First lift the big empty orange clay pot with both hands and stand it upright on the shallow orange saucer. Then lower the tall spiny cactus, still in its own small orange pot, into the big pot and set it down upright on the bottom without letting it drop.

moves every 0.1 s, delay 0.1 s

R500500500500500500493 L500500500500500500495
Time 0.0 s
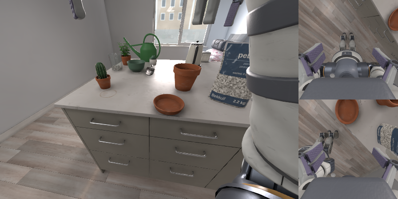C534 R542497327500600500580500559120e518473273 L464497282500600501581500559120e449474226

R501502503501502500500 L501502503501500499500
R503504507502504500485 L502505508503499497490
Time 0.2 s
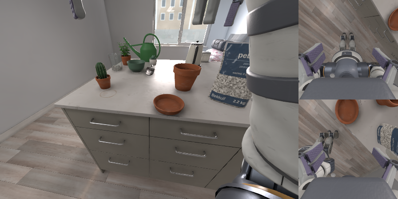C534 R542497327500600500581500559120e518473273 L464497282500600501581500559120e449474226

R507509515504508500500 L504511517505498495500
R510514523507512500483 L506516526508497492494
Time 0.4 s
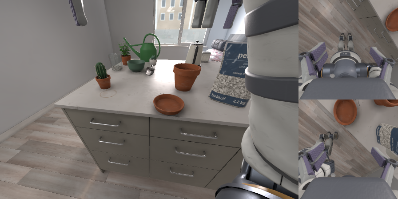C534 R543498329500600502583499556108e518473274 L465498284503600504580496560110e448474226

R513517528509515500500 L508519531510496490500
R514517530509516500492 L509521534512495489495
